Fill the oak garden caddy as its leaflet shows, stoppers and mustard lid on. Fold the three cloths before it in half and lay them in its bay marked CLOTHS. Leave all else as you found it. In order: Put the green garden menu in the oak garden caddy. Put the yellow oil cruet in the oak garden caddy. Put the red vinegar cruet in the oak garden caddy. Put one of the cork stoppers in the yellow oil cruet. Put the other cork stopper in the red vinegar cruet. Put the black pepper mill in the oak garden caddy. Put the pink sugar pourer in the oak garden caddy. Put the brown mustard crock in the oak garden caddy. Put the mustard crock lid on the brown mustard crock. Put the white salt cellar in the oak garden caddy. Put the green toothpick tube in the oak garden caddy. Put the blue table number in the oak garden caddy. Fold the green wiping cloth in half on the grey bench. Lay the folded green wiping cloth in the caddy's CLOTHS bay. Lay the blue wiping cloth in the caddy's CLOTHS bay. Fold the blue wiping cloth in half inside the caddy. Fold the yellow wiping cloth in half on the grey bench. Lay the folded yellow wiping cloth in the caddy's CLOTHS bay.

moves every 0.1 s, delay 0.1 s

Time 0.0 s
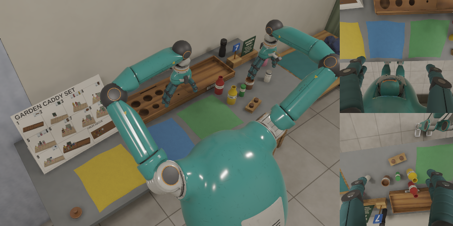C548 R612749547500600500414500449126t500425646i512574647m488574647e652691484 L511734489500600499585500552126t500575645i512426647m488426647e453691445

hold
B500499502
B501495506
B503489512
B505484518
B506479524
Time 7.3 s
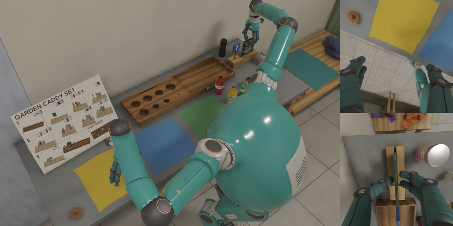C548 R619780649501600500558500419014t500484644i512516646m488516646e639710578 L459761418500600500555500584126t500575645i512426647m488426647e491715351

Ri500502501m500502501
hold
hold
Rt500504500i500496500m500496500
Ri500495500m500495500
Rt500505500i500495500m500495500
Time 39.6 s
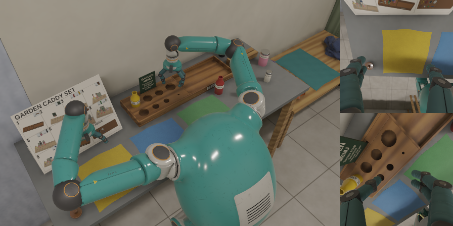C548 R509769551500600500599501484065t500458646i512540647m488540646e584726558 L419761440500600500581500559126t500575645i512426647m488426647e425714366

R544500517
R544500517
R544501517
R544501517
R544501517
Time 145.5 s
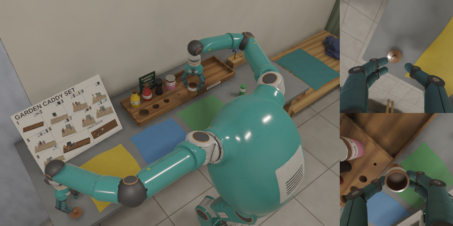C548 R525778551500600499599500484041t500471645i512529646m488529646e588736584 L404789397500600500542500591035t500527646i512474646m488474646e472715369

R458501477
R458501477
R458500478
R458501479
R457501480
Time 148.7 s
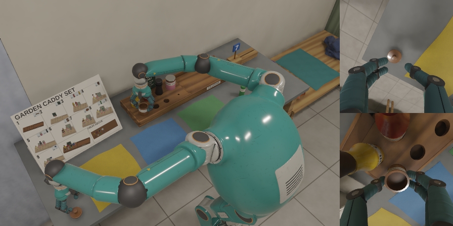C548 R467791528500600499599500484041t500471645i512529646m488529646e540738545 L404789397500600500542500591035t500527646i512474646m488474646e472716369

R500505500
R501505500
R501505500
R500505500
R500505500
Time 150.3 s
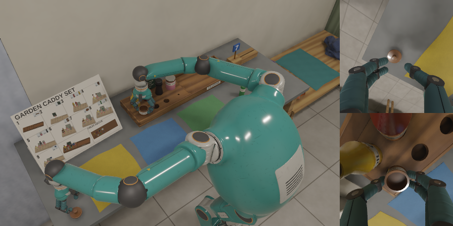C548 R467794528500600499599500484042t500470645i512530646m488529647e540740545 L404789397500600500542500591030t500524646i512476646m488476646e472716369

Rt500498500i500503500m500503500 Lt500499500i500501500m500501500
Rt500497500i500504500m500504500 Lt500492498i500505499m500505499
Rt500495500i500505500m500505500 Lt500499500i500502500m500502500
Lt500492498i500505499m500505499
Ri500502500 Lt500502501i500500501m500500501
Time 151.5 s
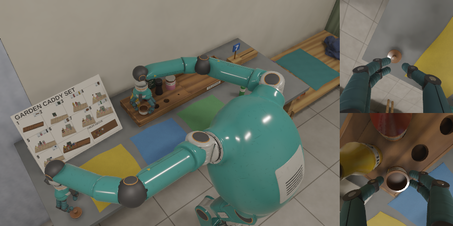C548 R467794528500600499599500484054t500464645i512535647m488535647e540740546 L404790397500600500542500591023t500520645i512480647m488480647e472716369

R500495499 L500501500
R500488499 L500501499
R500480500 L500502499
R503472500
R507465500 L500502500
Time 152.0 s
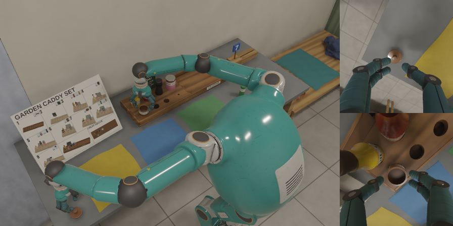C548 R467786527500600499599500484054t500464645i512535647m488535647e540735546 L404790396500600500542500591023t500520645i512480647m488480647e472716369

R517467501 L501502500
R531478503 L501502500
R542490506500499499500 L500502499
R546496507 L500502500
R546497508 L500503500
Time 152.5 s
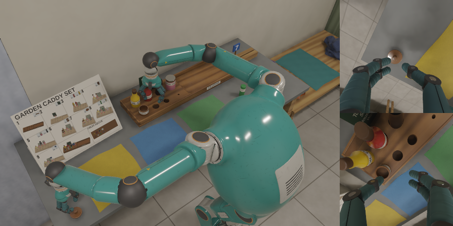C548 R484776529500600500599500485054t500464645i512535647m488535647e551731561 L404792396500600500542500591023t500520645i512480647m488480647e471716369

R546498510e534493531 L500503500
R545498512500500499500e536490529 L500503499
R544499515 L500503499
R544501518 L501504499
R542499520 L500503500
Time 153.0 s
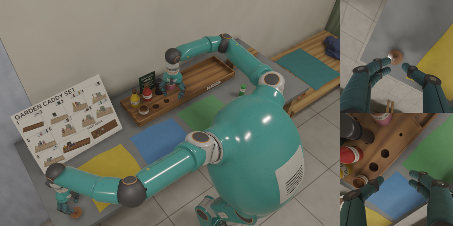C548 R508775537500600500599500485054t500464645i512535647m488535647e570729576 L404793396500600500542500591023t500520645i512480647m488480647e471716369

R541500521 L500504500
R541500521 L500504500
R541500521 L500504499
R541500521 L500504499
R541500522 L500504500
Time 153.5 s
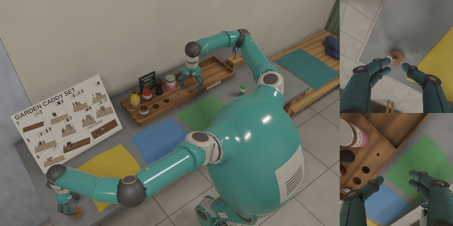C548 R531775548500600500599500485054t500464645i512535647m488535647e594730585 L404795396500600500542500591023t500520645i512480647m488480647e471716369

R541500522 L500505500
R541500521 L500505500
R541500521e552491498 L500504500
R541500521e554489494 L500504500
R541500522e553488490 L500504500
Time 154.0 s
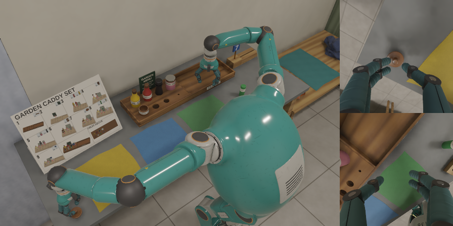C548 R553775560500600500599500485054t500464645i512535647m488535647e622726585 L404798396500600500542500591023t500520645i512480647m488480647e470716370

R541500522e552490486 L500504500500499500500
R541499521 L500503500
R541500521 L500503500
R541500521 L500504500
R541500522 L500503500
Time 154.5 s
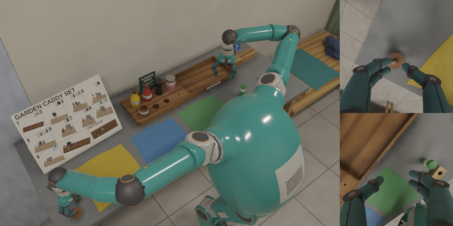C548 R575775571500600500599500485054t500464645i512535647m488535647e650718574 L404800396500600500541500591023t500520645i512480647m488480647e470716370

R541500521 L500503500
R541500521
R541500522 L500502500
R541500522 L500502500
R542500521e518487471 L500502500
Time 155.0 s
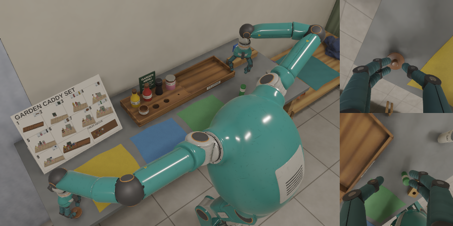C548 R597775583500600500599500485054t500464645i512535647m488535647e666706556 L404801396500600500541500591023t500520645i512480647m488480647e470717370

R542500521 L500502500
R542501520e513494476 L500502500
R542503518e511496478 L500502500
R543504516e510496480 L500501500
R543505513501500499500e509495481
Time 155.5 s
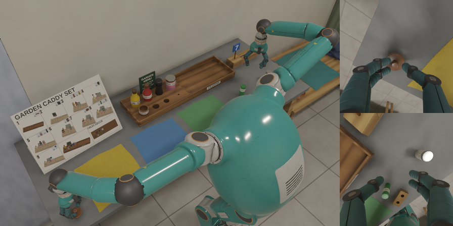C548 R620776593499600500599501485054t500464645i512535647m488535647e674703543 L404802396500600500541500591023t500520645i512480647m488480647e469717371

R543507510 L500501500
R538508507 L500502500
R531506505
R523505504
R515503503
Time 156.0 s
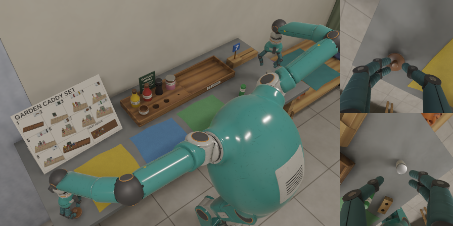C548 R639779597500600500599500485054t500464645i512535647m488535647e676701535 L404802396500600500541500591023t500520645i512480647m488480647e469717371

R508502501
hold
hold
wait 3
R499500501
hold
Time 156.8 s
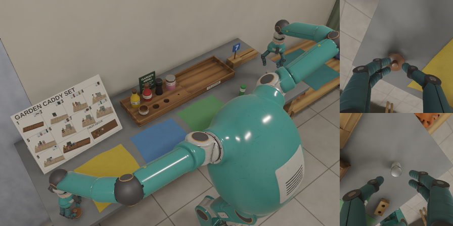C548 R641780597500600500599500485054t500464645i512535647m488535647e677701535 L404802396500600500541500591023t500520645i512480647m488480647e469717371

hold
hold
L500501500
L500502499
L500503499
L500503500
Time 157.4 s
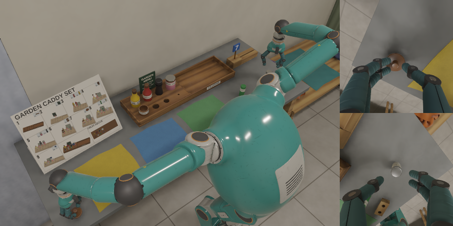C548 R641780597500600500599500485054t500464645i512535647m488535647e677701535 L404803395500600500541500591023t500520645i512480647m488480647e469717371

L500503500
L500503500
L500502500
L501502500
L501502500
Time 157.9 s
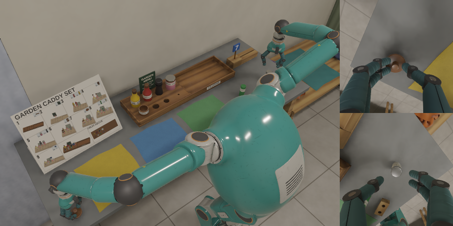C548 R641780597500600500599500485054t500464645i512535647m488535647e677701535 L404805396500600500541500591023t500520645i512480647m488480647e469717371

L500502500
L500500500
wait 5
L499499500t500498500i500502500m500502500
Lt500495500i500505500m500505500
Li500505500m500505500
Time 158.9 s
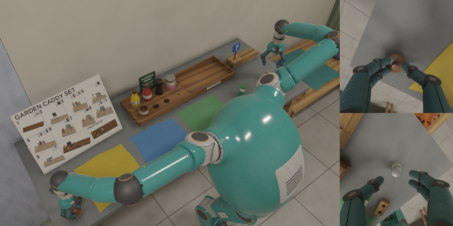C548 R641780597500600500599500485054t500464645i512535647m488535647e677701535 L404804395500600500541500591021t500520645i512481647m488481647e469717371

Lt500495500i500505500m500505500
Lt500495500i500505500m500505500
Lt500495500i500505500m500505500
Lt500495498i500504498m500504498
Lt500489495i500508496m500509496
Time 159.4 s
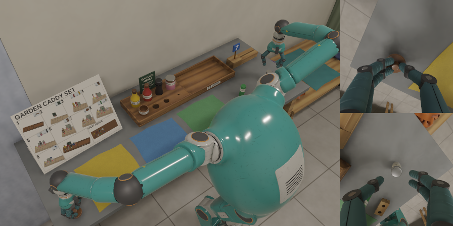C548 R641780597500600500599500485054t500464645i512535647m488535647e677701535 L404804396500600500541500591008t500513646i512488647m488488647e469717371

Lt500484492i500512495m500513494
Lt500488494i500508497m500511496
Lt500488495i500508497m500512496
hold
L500499500m500512495
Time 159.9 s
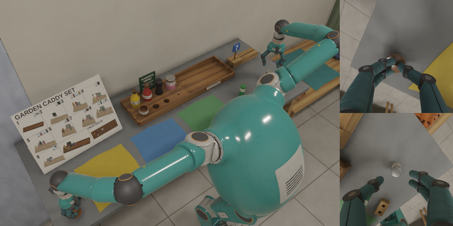C548 R641780597500600500599500485054t500464645i512535647m488535647e677701535 L404804396500600500541500591003t500510644i512491645m488489646e469717371

L500496500
L500493500
L501487500
L501480500
L501471501
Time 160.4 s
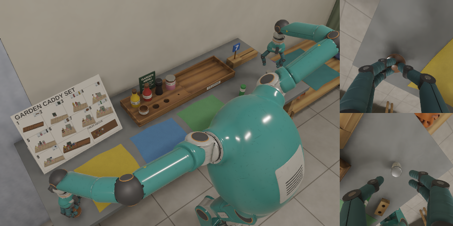C548 R641780597500600500599500485054t500464645i512535647m488535647e677701535 L404800396500600500541500591003t500510645i512491645m488489646e470716370

L503467504
L510470516500502500500
L517477527500504500500
L522485535500505500500t500486493i500509497m500513494
L524491538500504499500t500484492i500510496m500515493
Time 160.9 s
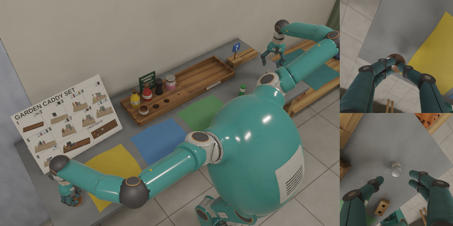C548 R641780597500600500599500485054t500464645i512535647m488535647e677701535 L409786404499600500545500589003t500510645i512491645m488489646e474714367

L525494539500504499500t500488494i500507497m500512495
L525495539500504499500e496502503
L525494538500505500500e494503505
L524494539501505500500e492502507
L525494539500504499500
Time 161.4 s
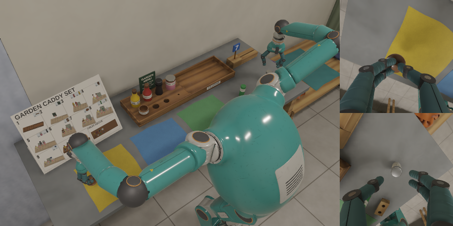C548 R641780597500600500599500485054t500464645i512535647m488535647e676701535 L423782425499600500552501585003t500510644i512491645m488489646e471715369

L525494539500504499500
L525494539500505500500
L525494539501505500500
L524495539501505499500
L524496539500505499500
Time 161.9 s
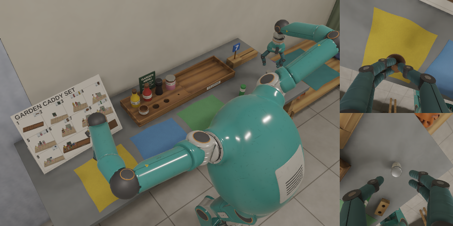C548 R641780597500600500599500485054t500464645i512535647m488535647e677701535 L436779446500600500559500581003t500510644i512491645m488489646e464715378

L523496540500505500500
L523497540500505500500
L523498540500505500500
L523498541501505500500e485497536
L522499541501505499500
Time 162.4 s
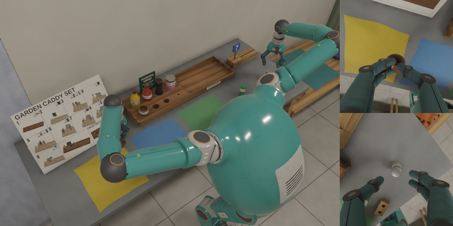C548 R641780597500600500599500485054t500464645i512535647m488535647e676701535 L449778468500600500566500575003t500510644i512491645m488489646e454715395

L521499541500505499500
L521501541500506500500
L521501541501506500500
L521501541501506500500
L521501541500505500500e497500545
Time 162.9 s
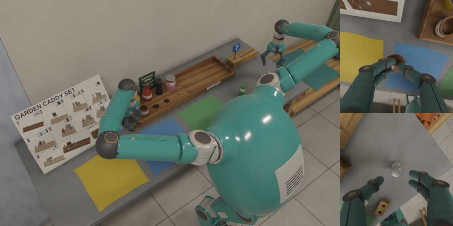C548 R641780597500600500599500485054t500464645i512535647m488535647e676701535 L460778490500600500574500568003t500510644i512491645m488489646e449715418

L521501542500506500500e500499546
L519501542501506500500e503499545
L514502543501505500500
L508502544i500506498m500513494
L502503542500501500500
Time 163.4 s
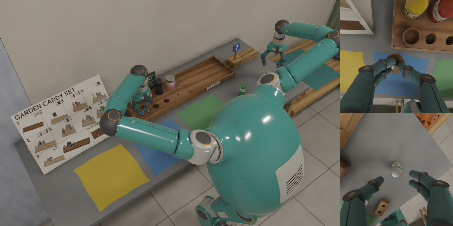C548 R641780597500600500599500485054t500464645i512535647m488535647e677701535 L469779513500600500580500560003t500510644i512491645m488489646e451716443

L497504537
L496508527
L496510517
L498510508
L499507503
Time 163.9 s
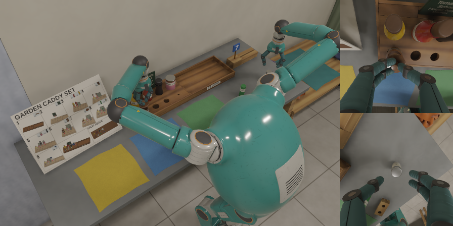C548 R641780597500600500599500485054t500464645i512535647m488535647e677701535 L468782528500600500580500560003t500510644i512491646m488489646e454719455

L500504500
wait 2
L500500500
hold
L500501500
L500502499
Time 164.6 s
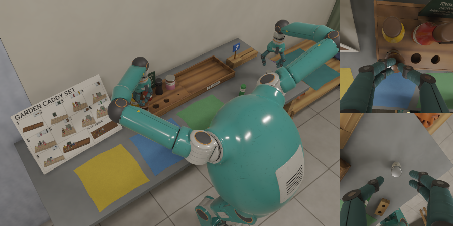C548 R641780597500600500599500485054t500464645i512535647m488535647e677701535 L468784528500600500580500560003t500510644i512491646m488489646e454720455

L499503498
L499503498
L499504499
L499504499
L499504499
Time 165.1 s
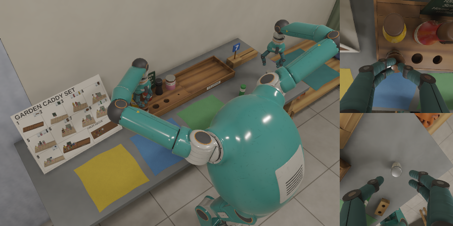C548 R641780597500600500599500485054t500464645i512535647m488535647e677701535 L468786528500600500580500560003t500510644i512491646m488489646e453721454

L500504500
L500504500
L500504500
L500505500
L500505500
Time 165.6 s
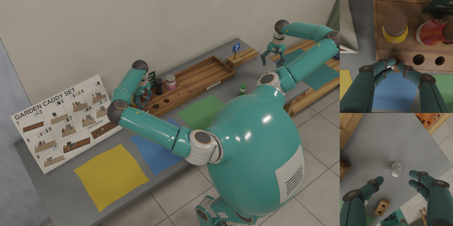C548 R641780597500600500599500485054t500464645i512535647m488535647e677701535 L467788527500600500580500560003t500510644i512491646m488489646e453722454

L500505500
L500504500
L500505500
L500500500t500487494m500514494
Lt500486493i500507497
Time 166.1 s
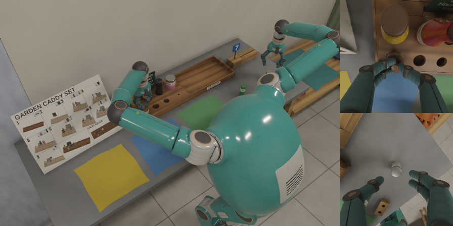C548 R641780597500600501599500485054t500464645i512535647m488535647e677701535 L468789528500600500580500560003t500511644i512491645m488489646e453723454

hold
hold
hold
hold
Lt500488495i500505498m500513494
L500502500
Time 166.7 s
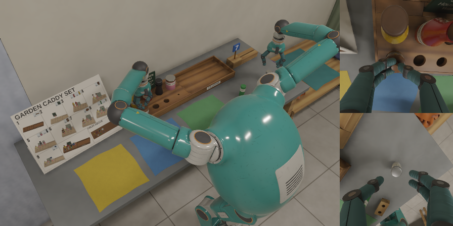C548 R641780597500600500599500485054t500464645i512535647m488535647e677701535 L468789528500600500580500560003t500511644i512492645m488489646e453723454

L500503500
L500504500t500487494
L500506500t500485493i500507497m500515493
L500507500t500483492i500509497m500516493
L500508500t500482491i500510496m500517492
L500510500
L500511500
L499512499i500512494m500515494
L499513499
L499501500
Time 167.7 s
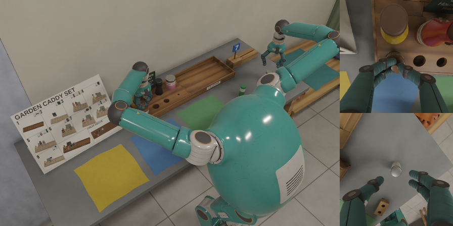C548 R641780597500600501599500485054t500464645i512535647m488535647e677701535 L468790528500600501580500560002t500510644i512492645m488489645e453723454

hold
hold
L500501500
hold
hold
